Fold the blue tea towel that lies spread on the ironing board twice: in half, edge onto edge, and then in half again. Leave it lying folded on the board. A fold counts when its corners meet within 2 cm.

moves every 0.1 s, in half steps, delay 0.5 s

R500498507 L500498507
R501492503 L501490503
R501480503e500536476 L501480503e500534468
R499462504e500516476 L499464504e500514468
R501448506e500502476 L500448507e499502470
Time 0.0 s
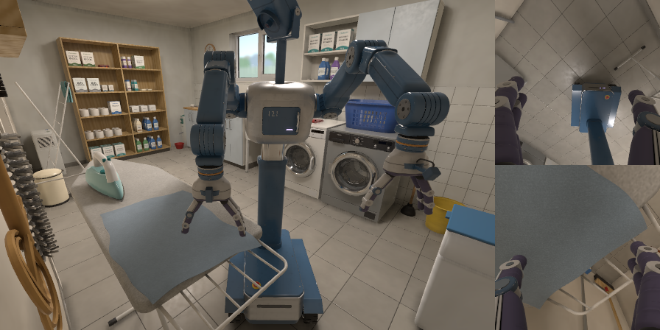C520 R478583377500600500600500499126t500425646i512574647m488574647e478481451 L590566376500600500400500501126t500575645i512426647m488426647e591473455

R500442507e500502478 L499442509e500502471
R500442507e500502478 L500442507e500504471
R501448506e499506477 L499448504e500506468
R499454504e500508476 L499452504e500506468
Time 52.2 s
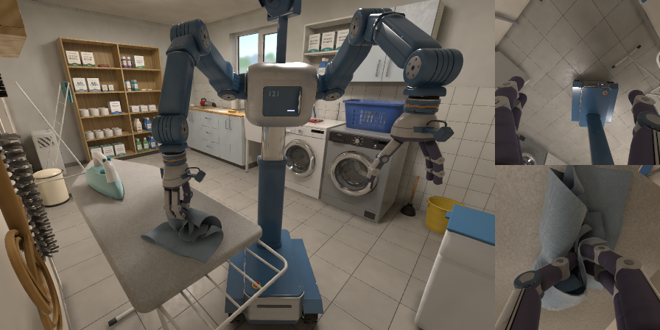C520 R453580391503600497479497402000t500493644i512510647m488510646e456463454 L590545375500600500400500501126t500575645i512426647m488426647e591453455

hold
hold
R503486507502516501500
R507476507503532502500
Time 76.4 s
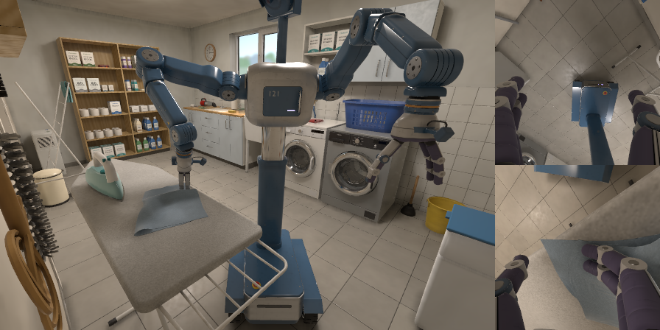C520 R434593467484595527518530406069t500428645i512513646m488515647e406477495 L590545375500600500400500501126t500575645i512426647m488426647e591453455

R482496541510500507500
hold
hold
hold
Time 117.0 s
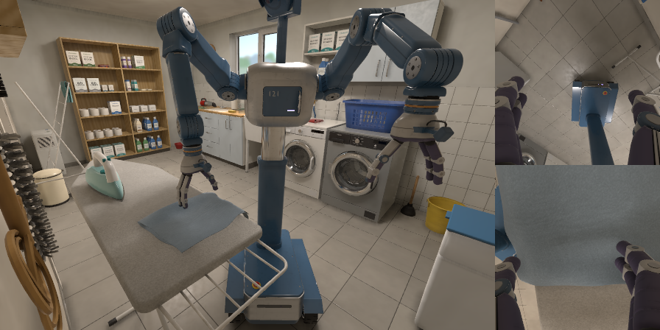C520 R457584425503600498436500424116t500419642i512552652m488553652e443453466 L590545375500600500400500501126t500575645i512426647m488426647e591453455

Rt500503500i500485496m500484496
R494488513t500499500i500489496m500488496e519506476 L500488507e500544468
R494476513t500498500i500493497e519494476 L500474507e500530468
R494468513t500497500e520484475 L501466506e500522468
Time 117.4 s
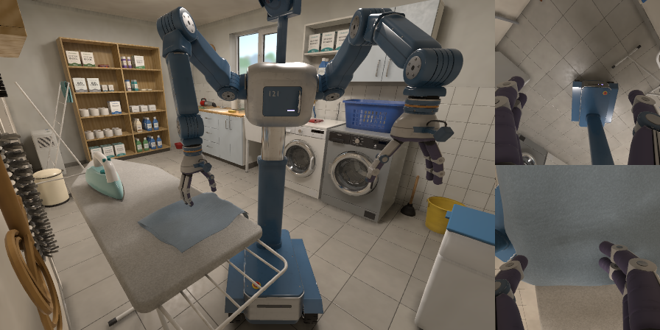C520 R457584425503600498436500424084t500430645i512531652m488531652e443453466 L590545375500600500400500501126t500575645i512426647m488426647e591453455

R493472514e520490475 L500472507e501528467
hold
R494496513
hold
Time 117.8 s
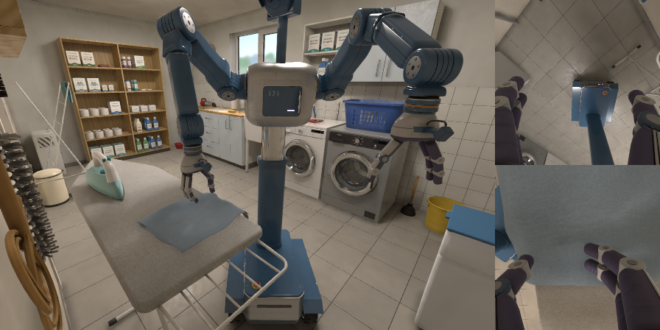C520 R457583425503600498436500423063t500434646i512514647m488513647e443451467 L590544375500600500400500501126t500575645i512426647m488426647e591451455

hold
hold
hold
R503500517498500499500
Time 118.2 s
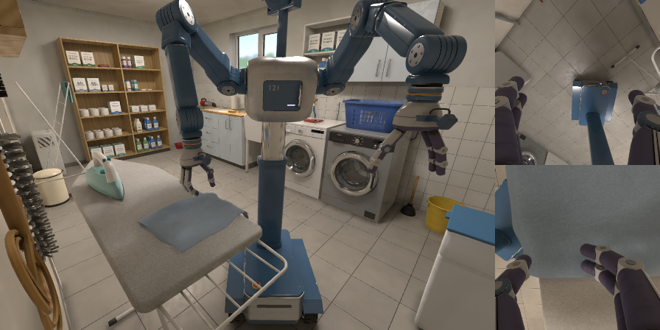C520 R457579425503600498436500424063t500431646i512512647m488512647e443447466 L590540375500600500400500501126t500575645i512426647m488426647e591448455

R521504522498500496500
R543508529498498492500
R557512537496498488500
R562516544493498488500
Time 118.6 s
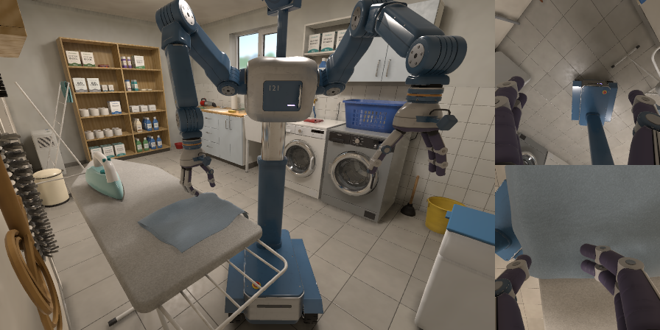C520 R457579425503600498436500424063t500431646i512511647m488512647e443447466 L590540375500600500400500501126t500575645i512426647m488426647e591448455

R557518548493500493500
R549520548483498503500
R526520551481506514500e586520466 Le500554468
R499516555484508520500
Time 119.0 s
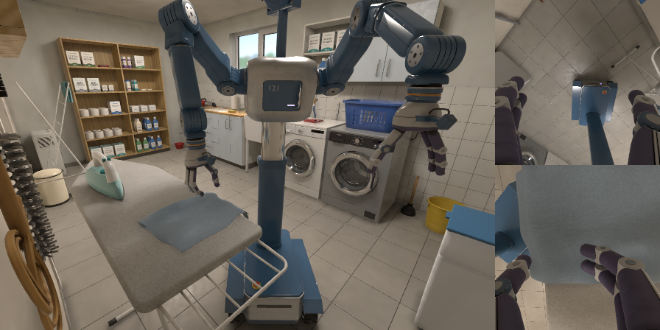C520 R464580427507600497436502423063t500431646i512511647m488511647e450446463 L590540375500600500400500501126t500575645i512426647m488426647e591448455

R479514556490506522500
R474504545490502525500
R472504541495502525500
R481500528496500519500
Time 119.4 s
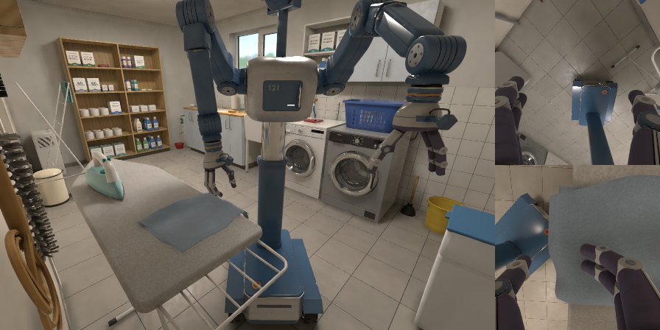C520 R478584433509599489437497422063t500431646i512511647m488511647e469446457 L590539375500600500400500501126t500575645i512426647m488426647e591447455

R492500516499500512500
hold
R500500507
hold
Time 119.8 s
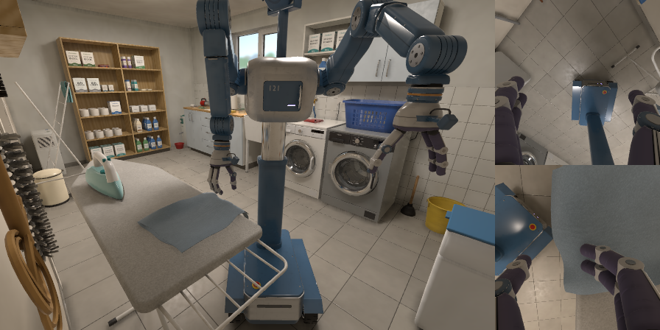C520 R473587443492598481436480426063t500431646i512511647m488511647e479448456 L590540375500600500400500501126t500575645i512426647m488426647e591448455

hold
hold
hold
R504500505
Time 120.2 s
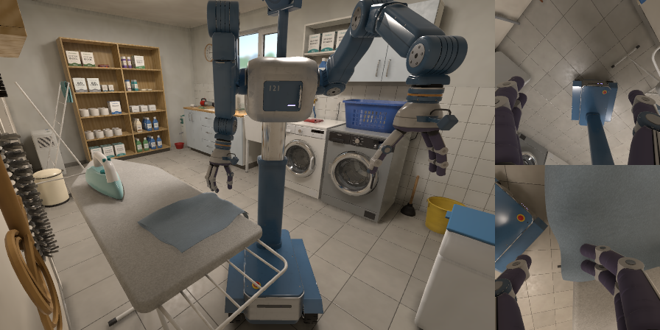C520 R471587445486597480437475426063t500431646i512511647m488511647e481449455 L590540375500600500400500501126t500575645i512426647m488426647e591448455

R504502505
hold
hold
hold
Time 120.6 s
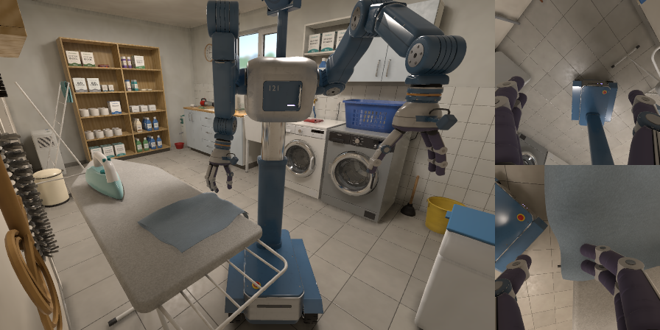C520 R471587445486597480437476426063t500431646i512511647m488511647e481449455 L590540375500600500400500501126t500575645i512426647m488426647e591448455

R499510509491500506500
R497520512485500511500
R498526513484500513500
R500522510485500511500
